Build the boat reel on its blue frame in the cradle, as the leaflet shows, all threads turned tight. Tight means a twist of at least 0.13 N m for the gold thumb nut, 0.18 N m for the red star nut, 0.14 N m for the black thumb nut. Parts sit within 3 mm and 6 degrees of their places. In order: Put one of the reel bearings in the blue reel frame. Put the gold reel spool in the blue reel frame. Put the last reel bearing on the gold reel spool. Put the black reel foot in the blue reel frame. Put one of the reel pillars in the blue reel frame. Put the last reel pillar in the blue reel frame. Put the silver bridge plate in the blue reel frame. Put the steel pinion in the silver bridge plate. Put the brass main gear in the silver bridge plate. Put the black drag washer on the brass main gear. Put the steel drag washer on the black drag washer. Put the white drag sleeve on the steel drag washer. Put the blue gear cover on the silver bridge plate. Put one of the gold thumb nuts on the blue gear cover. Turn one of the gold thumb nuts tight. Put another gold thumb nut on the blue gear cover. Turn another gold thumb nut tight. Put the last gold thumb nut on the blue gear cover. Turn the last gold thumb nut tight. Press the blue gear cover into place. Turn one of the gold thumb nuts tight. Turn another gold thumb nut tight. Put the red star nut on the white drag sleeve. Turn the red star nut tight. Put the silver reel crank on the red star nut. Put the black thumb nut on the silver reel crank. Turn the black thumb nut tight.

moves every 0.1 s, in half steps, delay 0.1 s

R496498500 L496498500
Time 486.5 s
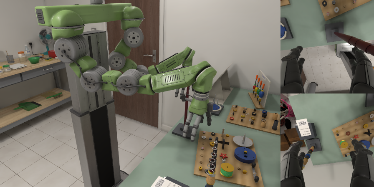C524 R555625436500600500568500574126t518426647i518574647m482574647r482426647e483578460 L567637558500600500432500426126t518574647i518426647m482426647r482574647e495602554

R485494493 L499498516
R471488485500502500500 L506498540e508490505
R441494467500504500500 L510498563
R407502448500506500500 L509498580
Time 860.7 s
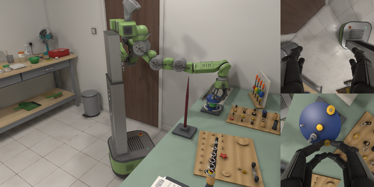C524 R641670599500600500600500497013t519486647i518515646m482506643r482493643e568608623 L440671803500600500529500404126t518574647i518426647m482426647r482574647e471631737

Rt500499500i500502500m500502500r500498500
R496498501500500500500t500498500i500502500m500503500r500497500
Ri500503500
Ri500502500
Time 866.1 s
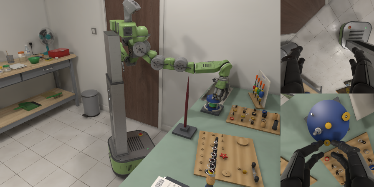C524 R644670600500600500576500565020t518482647i518518647m482517646r482483646e571608623 L440671803500600500529500404126t518574647i518426647m482426647r482574647e471631737

R507496515500388498500r500499500
R504498518500390500500
R502498518498390500500
R498498517498390500500
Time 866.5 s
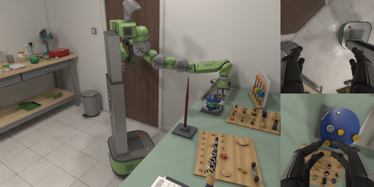C524 R646670603500600500507500600020t518482647i518518647m482518646r482482646e572610624 L440671803500600500529500404126t518574647i518426647m482426647r482574647e471631737

R494498518500388500500
R491498516500388500500
R490498512500414500500
R493498508500456500500
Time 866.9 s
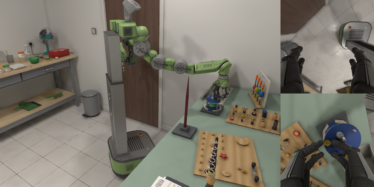C524 R645670606500600500438500578020t518482647i518518647m482518646r482482646e571614626 L440671803500600500529500404126t518574647i518426647m482426647r482574647e471631737

hold
hold
hold
Rt500505500i500495500m500496500r500504500
hold
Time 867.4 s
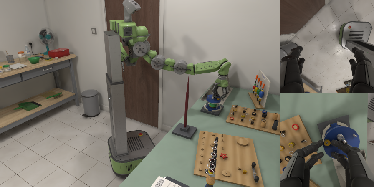C524 R645670606500600500434500575020t518482647i518518647m482518646r482482646e570614626 L440671803500600500529500404126t518574647i518426647m482426647r482574647e471631737

Rt500505500i500495500m500496500r500504500
Rt500502499i500497499m500499500r500501500
Rt500505498i500492497m500495498r500505498
Rt500509496i500487494m500490496r500510496
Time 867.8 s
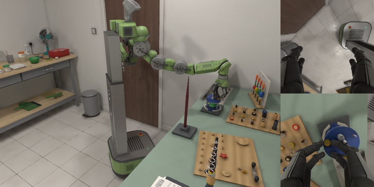C524 R645670606500600500434500575015t518485647i518516647m482514646r482486646e570614626 L440671803500600500529500404126t518574647i518426647m482426647r482574647e471631737

R500498498500524500500t500507497i500489496m500493497r500507497
R503498493500566500500t500504499i500494498m500499500r500501500
R503498487500596498500t500504498m500503501r500497501e507486492
R503498485500608498500t500505498i500493497m500502500r500499500e502486491
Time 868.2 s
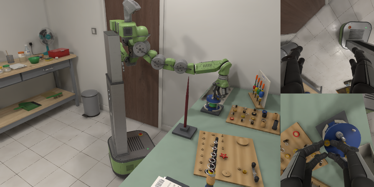C524 R646670605500600500468500595014t518485647i518515647m482508644r482491644e571612625 L440671803500600500529500404126t518574647i518426647m482426647r482574647e471631737

R498498484500610500500t500506497i500491496m500499499r500501499e502484491
R497496484502610500500t500507498i500489496m500497499r500503499e502486491
R493496485500610500500t500508497i500488496m500496499r500504499
R489496486500612500500i500487495m500495498r500504498
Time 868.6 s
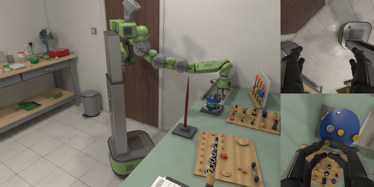C524 R645670601500600500545500589013t518486647i518515646m482507643r482493644e571610624 L440671803500600500529500404126t518574647i518426647m482426647r482574647e471630737

R487496487500612500500t500509496r500504498
R483498489500610498500
R482498494500610500500i500487495
R481498498500610500500
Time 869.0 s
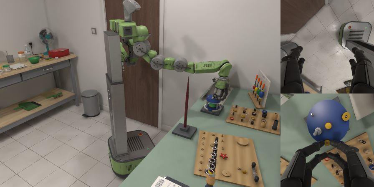C524 R643670599500600500592500540012t518486646i518515646m482506643r482493643e570609623 L440671803500600500529500404126t518574647i518426647m482426647r482574647e471630737

R485496499500588500500t500504498i500493497m500498499r500502499
R492496500500546500500t501500500i500500501m500499500r500501500
Rt500499500i500501500m500501500r500499500
Rt500499500i500502500m500502500r500498500
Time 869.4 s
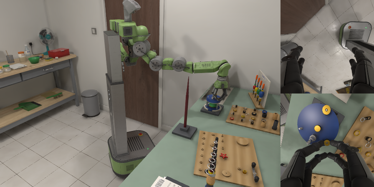C524 R641670599500600500600500491015t518485647i518515647m482507643r482493643e568608623 L440671803500600500529500404126t518574647i518426647m482426647r482574647e471630737

R496498501t500499500i500502500m500503500r500497500
Rt500499500i500502500
hold
Rm500503501r500497501
R502498502500476500500t500499500m500505502r500495502
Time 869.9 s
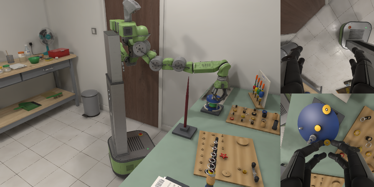C524 R641670599500600500600500491019t518483647i518518647m482510643r482490643e568608623 L440671803500600500529500404126t518574647i518426647m482426647r482574647e471630737

R509498502500434500500m500506503r500494503
R513498505500402498500m500506502r500495502
R514498507500390498500r500496502
R510498510500388500500
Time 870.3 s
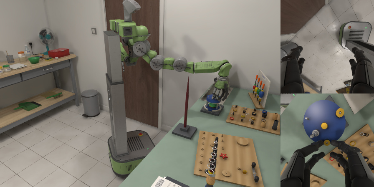C524 R644670599500600500587500549020t518482647i518518647m482516646r482484646e570608623 L440671803500600500529500404126t518574647i518426647m482426647r482574647e471630737

R509496512500390500500
R507498515500390500500r500499500
R506498517500390500500m500501501
R502498518500390498500
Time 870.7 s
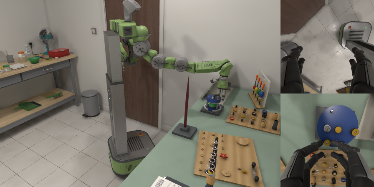C524 R646670602500600500536500593020t518482647i518518647m482517646r482483647e571608623 L440671803500600500529500404126t518574647i518426647m482426647r482574647e471630737

R498498517500388498500
R494498518498388500500
R492496518498390500500
R491498514500414500500
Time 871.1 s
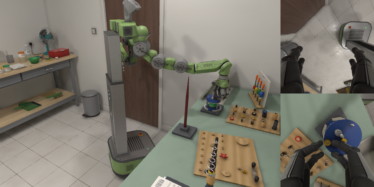C524 R645670606500600500449500586020t518482647i518518647m482518647r482482647e571613626 L440671803500600500529500404126t518574647i518426647m482426647r482574647e471630737

R493498506500456500500
hold
hold
hold
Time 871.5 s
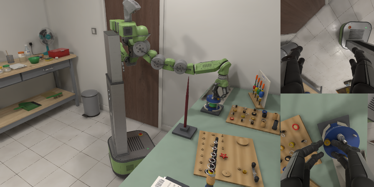C524 R645670606500600500434500575020t518482647i518518647m482518647r482482647e570614626 L440671803500600500529500404126t518574647i518426647m482426647r482574647e471630737

Rt500506500i500494500m500494500r500505500
hold
Rr500505500
Rt500502498i500495497m500496497r500504498
Rt500506496i500490495m500493496r500507496
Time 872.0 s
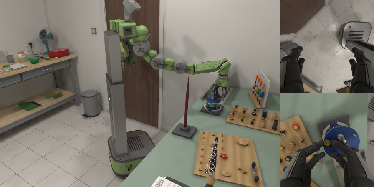C524 R645670606500600500434500575015t518485648i518516648m482513647r482487647e570614626 L440671803500600500529500404126t518574647i518426647m482426647r482574647e471630737

Rt500508496i500487494m500491495r500509495
R500498498500522500500m500492497
R502498491500564500500t500509497i500487495m500494498r500506498
R503498487500598500500
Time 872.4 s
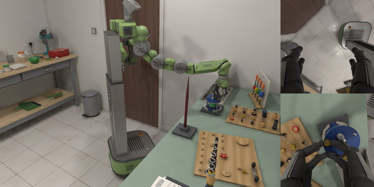C524 R645670606500600500450500587013t518486646i518515646m482506643r482493643e571612626 L440671803500600500529500404126t518574647i518426647m482426647r482574647e471630737

R500496484500610500500i500487495
R498496484500612498500
R497498484500610498500
R493498485500610500500
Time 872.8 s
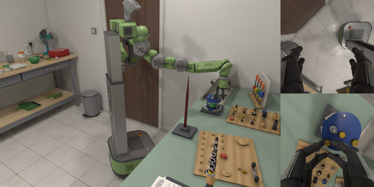C524 R646670602500600500517500599013t518486646i518515646m482506643r482494643e571609624 L440671803500600500529500404126t518574647i518426647m482426647r482574647e471630737

R489496486500610500500
R485498487500610500500
R483498489500610500500
R482498494500610500500
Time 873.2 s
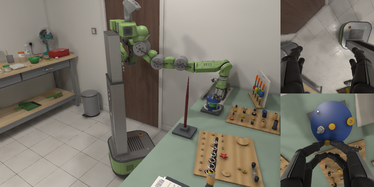C524 R644670600500600500582500557012t518486646i518515646m482506643r482494643e570606623 L440671803500600500529500404126t518574647i518426647m482426647r482574647e471630737

R481498498500610500500
R484498500500588500500t500504498i500493498m500498499r500502499
R490498500500546500500t500501500i500500501m500499500r500501500
Rt500499500i500501500m500501500r500499500
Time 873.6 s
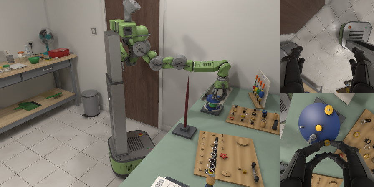C524 R641670599500600500600500492014t518486646i518516647m482506644r482493643e568604623 L440671803500600500529500404126t518574647i518426647m482426647r482574647e471630737

Rt500498500i500501499m500502500r500498500
Rt500498500i500502499m500503500r500497500
Rt500498500
hold
R498496500m500504501r500496501
R502496502500476500500m500506502r500494502
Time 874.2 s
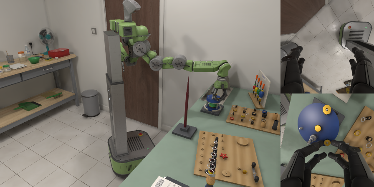C524 R641670599500600500600500491019t518483647i518518646m482509644r482490644e568604623 L440671803500600500529500404126t518574647i518426647m482426647r482574647e471630737

R509498502500434500500m500507502r500494502
R513498503500402498500t500499500r500495502
R514498507500392498500m500504501
R510498510500390500500r500498501
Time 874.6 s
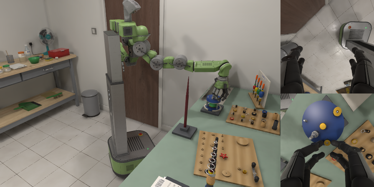C524 R643670599500600500592500540020t518482647i518518646m482516646r482484646e570605623 L440671803500600500529500404126t518574647i518426647m482426647r482574647e471630737

R509496512500388500500
R507498515500390500500
R504498518500390498500r500499500
R500498518500390498500
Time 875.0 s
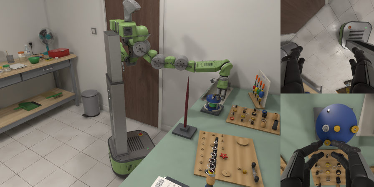C524 R645670601500600500545500589020t518482647i518518646m482518646r482483647e571606623 L440671803500600500529500404126t518574647i518426647m482426647r482574647e471630737

R498498517500390500500
R496498517498390500500
R492498518500388500500
R491498514500412500500
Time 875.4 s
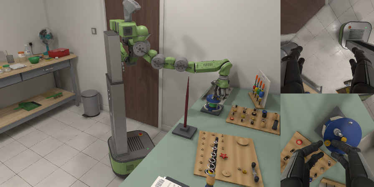C524 R645670605500600500458500591020t518482647i518518646m482518646r482482647e571611626 L440671803500600500529500404126t518574647i518426647m482426647r482574647e471630737

R493498506500456500500
hold
hold
hold
